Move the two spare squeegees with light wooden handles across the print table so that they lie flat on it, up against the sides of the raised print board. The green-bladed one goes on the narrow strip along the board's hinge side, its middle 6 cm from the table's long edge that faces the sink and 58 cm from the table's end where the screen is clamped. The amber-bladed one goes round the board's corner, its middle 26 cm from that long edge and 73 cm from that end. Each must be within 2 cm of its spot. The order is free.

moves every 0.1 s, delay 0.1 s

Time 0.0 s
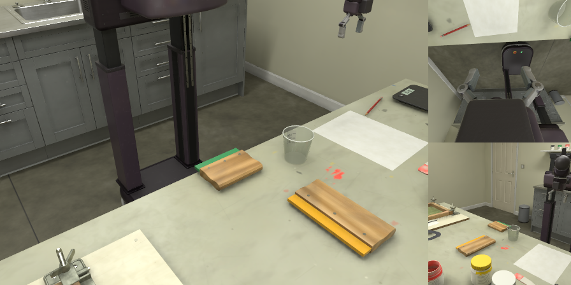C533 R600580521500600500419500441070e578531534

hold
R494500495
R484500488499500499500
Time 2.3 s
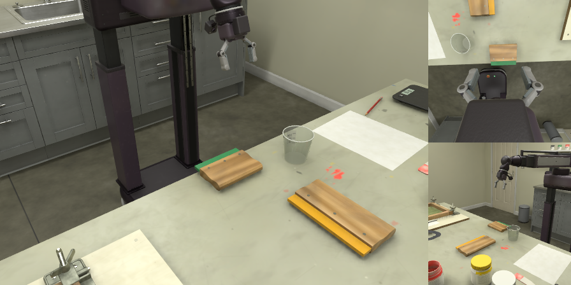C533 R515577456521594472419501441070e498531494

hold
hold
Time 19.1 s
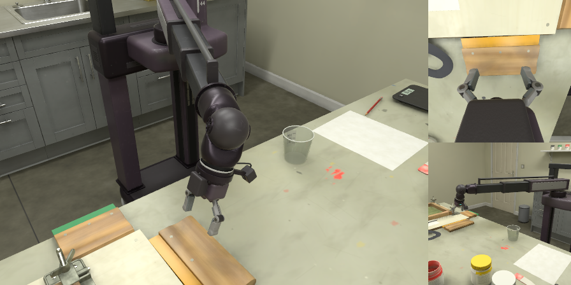C533 R493625380472593478439500579070e501579416

done
